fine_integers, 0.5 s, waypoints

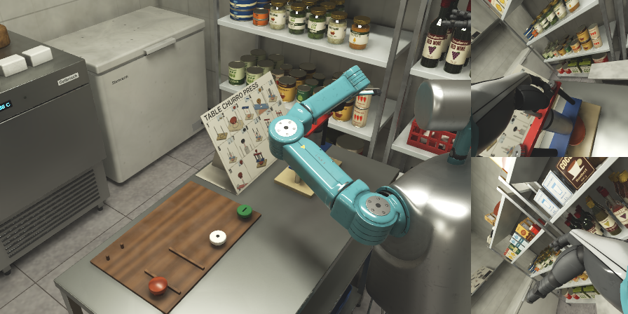R 499 -317 547, 86 50 3, 50 -86 -2, 96, tips 15 -12 123, 21 106 124, 4 106 125. L 570 16 241, 4 -2 -100, -99 10 -5, 0, tips 33 -78 95, 24 -100 124, 6 -41 64. Base. Camera -437 817 991, 74 -33 -59, -41 -91 0
49872,-31656,54731,-18897,-4868,-19401,9600,1503,-1202,12308,2122,10563,12425,404,10633,12533,56968,1587,24115,-20907,23215,-713,0,3291,-7812,9466,2411,-10047,12434,557,-4051,6378,0,0,0

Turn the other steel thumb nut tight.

49933,-31614,54700,-18904,-4873,-19398,9600,1500,-1198,12309,2123,10560,12426,403,10630,12534,55948,2635,24121,-20989,23196,-585,0,3305,-7859,9431,2659,-10920,12154,553,-4055,6437,2,-6,-2
